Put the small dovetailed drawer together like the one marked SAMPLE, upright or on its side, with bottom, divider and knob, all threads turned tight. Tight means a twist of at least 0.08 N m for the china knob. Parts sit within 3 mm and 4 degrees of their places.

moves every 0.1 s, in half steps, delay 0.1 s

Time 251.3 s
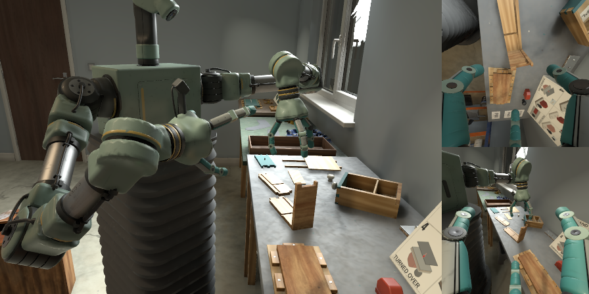C518 R498540401552513584577534447142t500418647i571541647m429541647e417579368 L554569464517597484580495559117t500567647i558467647m442467647e577526535

B476516490
B472520488
B468523486
B465525484
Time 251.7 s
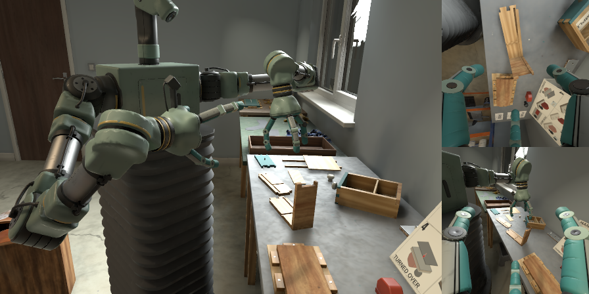C518 R493540414555513582575534444142t500418647i571541647m429541647e411579383 L552569475517597484582495556117t500567647i558467647m442467647e577526544

B461528482
B458530481
B454533480
B451535479
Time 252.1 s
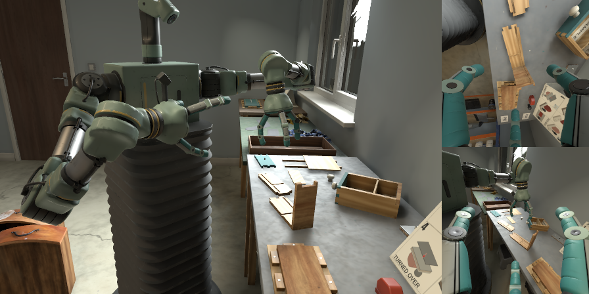C518 R486540433560513579572534440142t500418647i571541647m429541647e403579407 L548569490516597483585495552117t500567647i558467647m442467647e577526558

B448537477
B446539475
B444540475
B443541474
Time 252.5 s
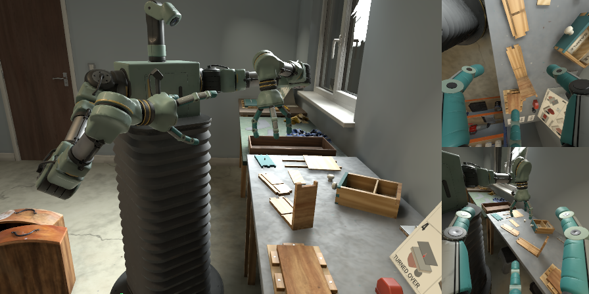C518 R480540455565513575568534435142t500418647i571541647m429541647e396579430 L545569508515597482589495546117t500567647i558467647m442467647e578526571

B441543474
B440544473
B439544473
B439544473
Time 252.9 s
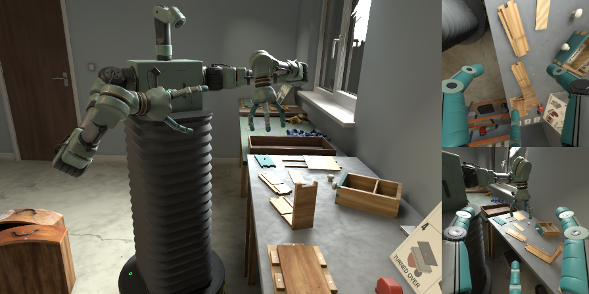C518 R473540486571513569562534430142t500418647i571541647m429541647e387579473 L543569534513597480592495538117t500567647i558467647m442467647e582526596

B439544473
B439544472
B440544473
B441543473
